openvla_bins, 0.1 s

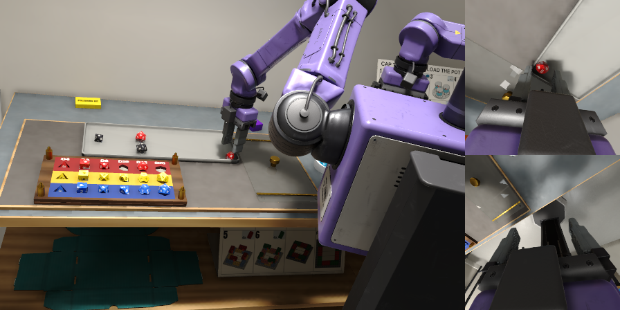R 365 -78 1074, -19 84 50, 97 24 -3, 94. L -1 -30 1254, -19 84 50, -60 -51 62, 39. Base. Camera 1519, 19 -84 -50

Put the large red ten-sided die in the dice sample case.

128 128 128 128 128 128 255 128 130 129 128 128 128 106 128 128 128
